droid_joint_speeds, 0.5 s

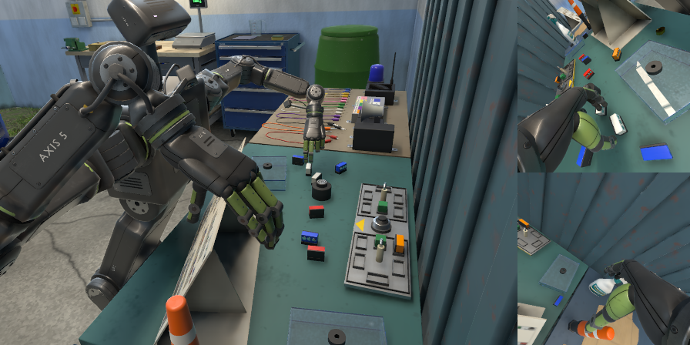R joints 109 83 -65 115 91 -98 32, 381 -380 377, 0 0 -100, 100 0 0, 96, tips 15 -12 123, 21 106 124, 4 106 125, -13 107 122, -28 104 102. L joints 52 92 -70 93 130 -70 -95, 329 447 76, 1 -1 -100, -14 99 -1, 60, tips 15 -9 124, 24 -84 126, 6 -84 126, -10 -40 66, -21 -39 60. Torso joints 465. Base. Camera 548 -734 660, -29 83 -48, 95 31 -5

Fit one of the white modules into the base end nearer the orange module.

[0.00, 0.00, 0.00, 0.00, 0.00, 0.00, 0.00, 0.00, 0.000, 0.000, 0.000, 0.000, 0.000, 0.000, 0.000, 0.000, 0.000, 0.000, 0.000, 0.000, 0.000, 0.000, 0.000, -0.02, 0.00, -0.03, -0.02, 0.03, 0.04, -0.04, 0.37, 0.000, 0.000, 0.000, 0.000, 0.000, 0.000, 0.000, 0.000, 0.000, 0.000, 0.000, 0.000, 0.000, 0.000, 0.000, 0.000, 0.000, 0.000, 0.000]
